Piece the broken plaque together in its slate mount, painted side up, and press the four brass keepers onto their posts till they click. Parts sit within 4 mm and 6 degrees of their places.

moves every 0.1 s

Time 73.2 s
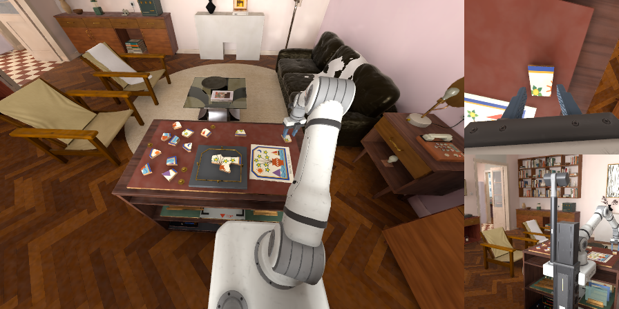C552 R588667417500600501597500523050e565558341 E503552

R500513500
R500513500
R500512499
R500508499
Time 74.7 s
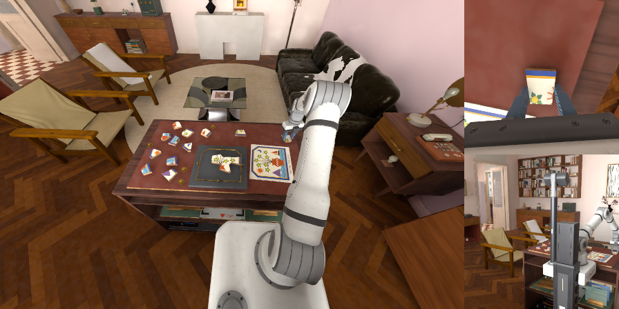C552 R588673417500600501597500523042e565561343 E503552

R500483500
R498479499
R492477497500497500500
R483478494500494500500
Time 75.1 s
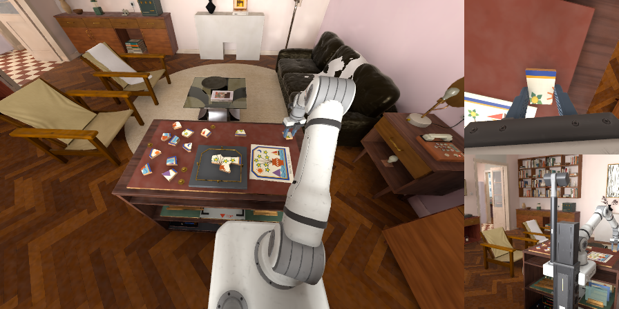C552 R587665417500600501597500524042e564556341 E503552

R469482489500489500500
R458487484500485500500
R450493482500483500500
R447497481500482500500
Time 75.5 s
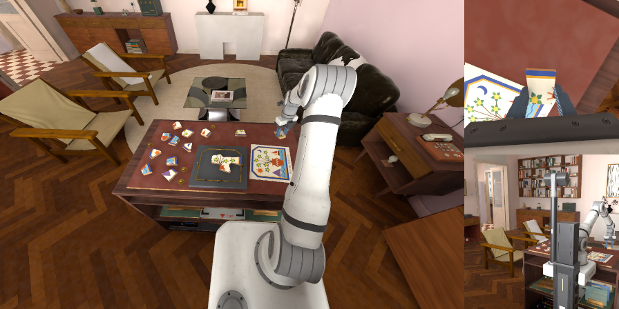C552 R571659411500600502590499543042e555547335 E503552

R445500480500481500500
R445500480499481501500
R446499480499482501500
R446499481500482500500
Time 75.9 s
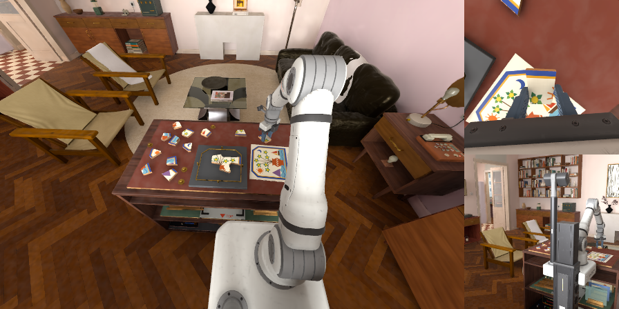C552 R548659403500600501576499565042e544541331 E503552

R446500480500482500500
R446500480500482501500
R446500481500482501500
R446499481500482500500
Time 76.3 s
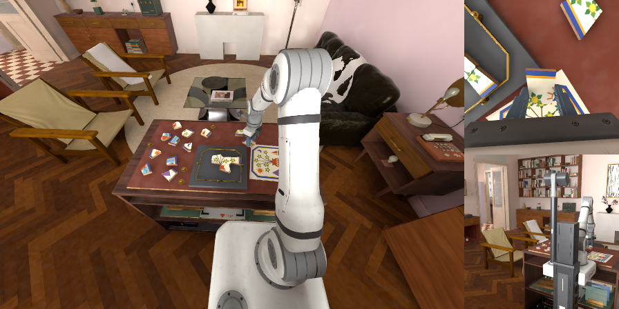C552 R525659395500600502556499583042e533538326 E503552

R446499481500482500500
R446500481500482501500
R446501481499482501500
R446502480499481500500
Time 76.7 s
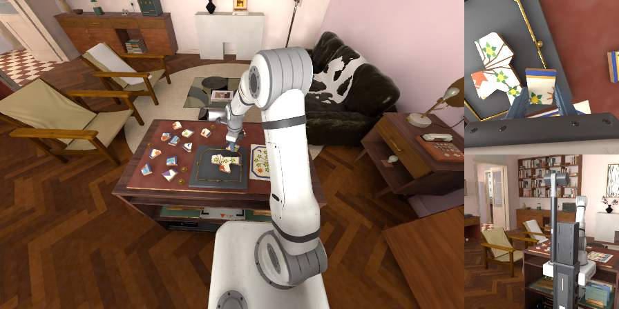C552 R502659387500600501532499595042e522536322 E503552

R446503480500481500500
R446505481500482501500
R448506482500483501500
R453505483500484500500
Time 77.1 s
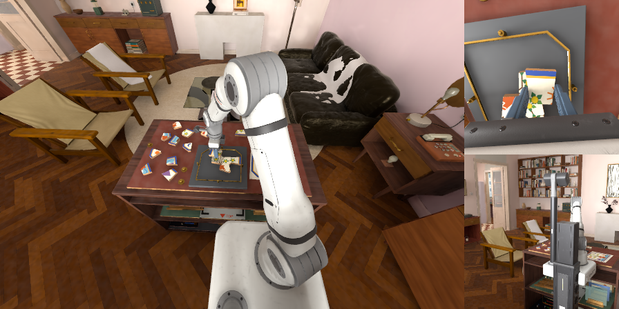C552 R479661379499600501506499600042e510538320 E503552

R464504487500487500500
R477503491500491501500
R489501496500496501500
hold
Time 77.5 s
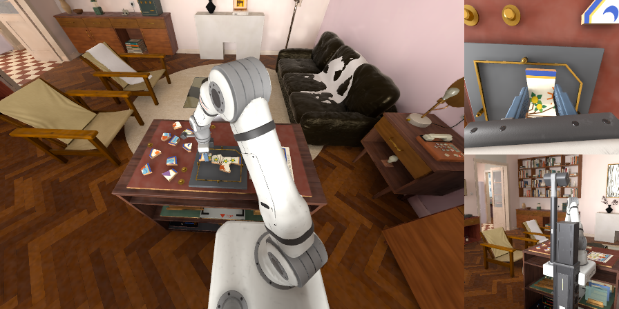C552 R468663375499600501492499600042e504539318 E503552

hold
hold
R500502501
R499505500500499500500
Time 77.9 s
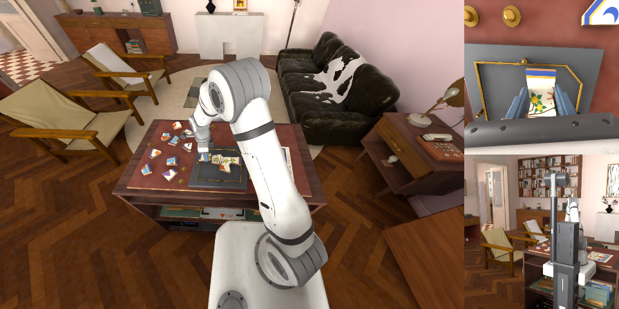C552 R468663375499600501492499600042e504540318 E503552

R500507500
R500507500
R500507500
R500506500
